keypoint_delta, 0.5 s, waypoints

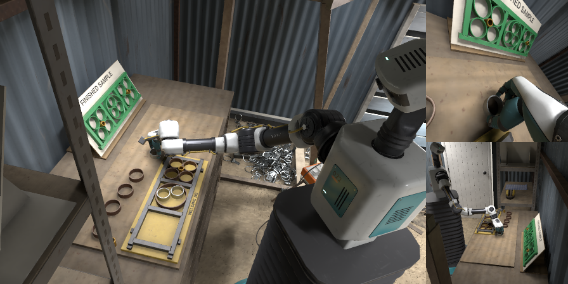R -175 921 958, -1 100 1, -55 -2 83, 30, tips 15 15 125, 15 77 125, 6 44 74, -10 40 66, -21 39 59. Base. Camera 959, 6 66 75, 100 -9 0

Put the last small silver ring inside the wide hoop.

R502486494492501514508501485t501518496i503481497m500500493r500500494l501502495 B500500500
